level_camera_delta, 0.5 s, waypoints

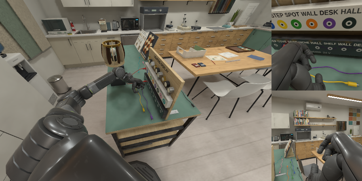R 496 156 50, -43 49 76, 44 -62 65, 15, tips 17 25 107, 17 68 108, 6 43 75, -10 40 66, -22 39 60. L 32 490 500, 29 90 -33, -76 0 -65, 15, tips 17 -26 107, 17 -68 108, 7 -43 74, -10 -40 66, -22 -39 60. Base. Head 35 44. Camera 608, 0 69 72, 100 0 0

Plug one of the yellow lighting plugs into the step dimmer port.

R500500499500500500499t500500500i500500500m500500501r500500500l500500499 L503558415495546497500t500500500i500499500m500500500r500500500l500500500 B500500500 E500500
